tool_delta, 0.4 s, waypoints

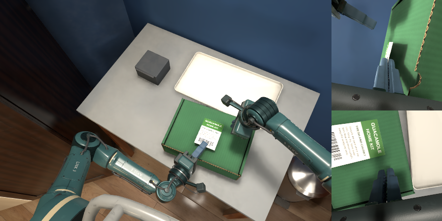R 159 783 302, -16 96 22, 41 -13 90, 4. L 48 821 241, 63 16 76, -7 99 -15, 0. Base. Camera 946, -9 90 42, 99 10 0

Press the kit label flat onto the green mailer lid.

R559486539500500500503 L500500500501500500499 B500500500
